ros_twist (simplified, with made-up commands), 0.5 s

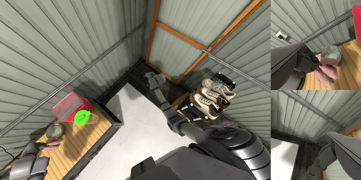R 522 -311 118, 0 0 -100, 100 0 0, 96, tips 15 -12 123, 26 105 124, 5 106 125, -16 106 122, -40 102 103. L 375 627 161, 4 3 -100, -78 -62 -5, 0, tips 12 -40 124, 21 -50 126, 5 -52 126, -11 -46 122, -28 -48 109. Base. Head -26 69. Camera 210 -24 912, 33 -16 -93, -44 -90 0

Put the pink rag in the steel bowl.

right_twist: {linear: {x: 0.000, y: 0.000, z: 0.000}, angular: {x: 0.00, y: 0.00, z: 0.00}}
right_gripper: {position: 0.096}
right_thumb: {thumb_x: 0.000, thumb_y: 0.000, thumb_z: 0.000}
right_index: {index_x: 0.000, index_y: 0.000, index_z: 0.000}
right_middle: {middle_x: 0.000, middle_y: 0.000, middle_z: 0.000}
right_ring: {ring_x: 0.000, ring_y: 0.000, ring_z: 0.000}
right_little: {little_x: 0.000, little_y: 0.000, little_z: 0.000}
left_twist: {linear: {x: 0.179, y: 0.034, z: -0.029}, angular: {x: 0.01, y: -0.01, z: 0.00}}
left_gripper: {position: 0.000}
left_thumb: {thumb_x: 0.000, thumb_y: 0.000, thumb_z: 0.000}
left_index: {index_x: 0.000, index_y: 0.000, index_z: 0.000}
left_middle: {middle_x: 0.000, middle_y: 0.000, middle_z: 0.000}
left_ring: {ring_x: 0.000, ring_y: 0.000, ring_z: 0.000}
left_little: {little_x: 0.000, little_y: 0.000, little_z: 0.000}
cmd_vel: {linear: {x: 0.000, y: 0.000}, angular: {z: 0.000}}
head: {pan: 0.00, tilt: 0.00}
